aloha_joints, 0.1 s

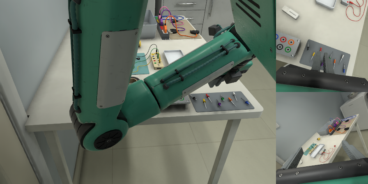R joints 6 28 -2 94 -73 55 -53, 611 -252 209, 55 83 -7, 76 -53 -38, 110. L joints 6 14 -57 121 -15 -100 75, 387 40 77, 48 8 -88, 33 -94 9, 9. Torso joints 732. Camera -197 226 447, 81 7 -58, 9 -100 0
[0.098, 0.253, -0.999, 2.113, -0.254, -1.754, 1.314, 0.08, 0.107, 0.492, -0.030, 1.649, -1.276, 0.953, -0.930, 1.00, 0.732]

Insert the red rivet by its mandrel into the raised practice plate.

[0.109, 0.255, -1.035, 2.092, -0.284, -1.784, 1.281, 0.08, 0.107, 0.492, -0.030, 1.649, -1.276, 0.953, -0.931, 1.00, 0.732]
